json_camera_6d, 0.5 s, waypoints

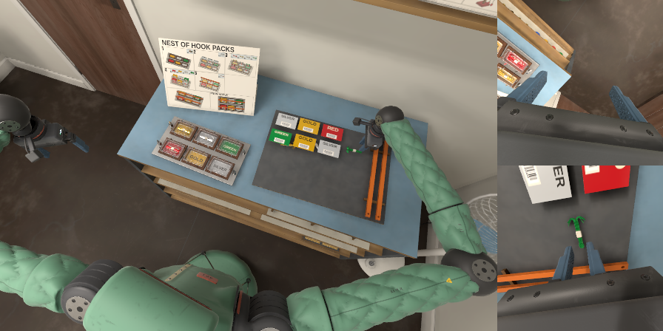R 491 -85 1049, -2 39 92, 22 -90 38, 24. L -581 -46 772, -2 37 93, -98 15 -8, 110. Base. Camera 1000, 2 -37 -93
{"right": {"position": [0.491, -0.085, 1.049], "rotation": [-0.975, -0.211, 0.068, 0.221, -0.898, 0.381], "gripper": 0.024}, "left": {"position": [-0.581, -0.046, 0.772], "rotation": [0.174, 0.915, -0.365, -0.985, 0.155, -0.080], "gripper": 0.110}, "base": [0.000, 0.000, 0.000]}

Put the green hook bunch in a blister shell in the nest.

{"right": {"position": [0.490, -0.068, 1.092], "rotation": [-0.975, -0.210, 0.069, 0.221, -0.901, 0.374], "gripper": 0.024}, "left": {"position": [-0.582, -0.046, 0.772], "rotation": [0.174, 0.915, -0.365, -0.985, 0.156, -0.079], "gripper": 0.110}, "base": [0.000, 0.000, 0.000]}
